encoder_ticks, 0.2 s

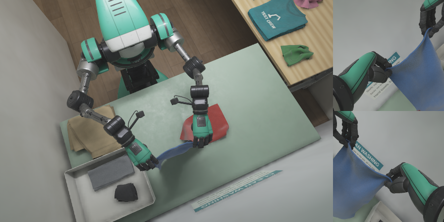R joints 117 28 -62 66 66 -60 18, 753 -111 364, 46 16 -87, 82 30 48, 0, tips 19 46 122, 24 59 127, 4 51 124, -12 49 122, -27 51 109. L joints 103 12 -31 64 40 -73 9, 755 87 362, 45 -17 -88, -83 30 -48, 0, tips 17 -47 121, 25 -56 126, 4 -53 125, -13 -48 121, -28 -50 109. Torso joints 136. Base. Camera 814 -56 1206, -27 9 -96, 39 92 -2
3377,2368,1337,2796,2794,1361,2252,0,19,46,122,24,59,127,4,51,124,-12,49,122,-27,51,109,3219,2188,1700,2778,2498,1214,2148,0,17,-47,121,25,-56,126,4,-53,125,-13,-48,121,-28,-50,109,136,0,0,2048

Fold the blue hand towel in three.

3360,2369,1336,2793,2782,1391,2247,0,20,73,107,20,36,117,5,45,120,-12,49,122,-27,52,109,3199,2189,1702,2778,2493,1248,2145,0,20,-71,107,19,-34,116,5,-44,120,-13,-48,121,-28,-50,109,136,0,0,2048
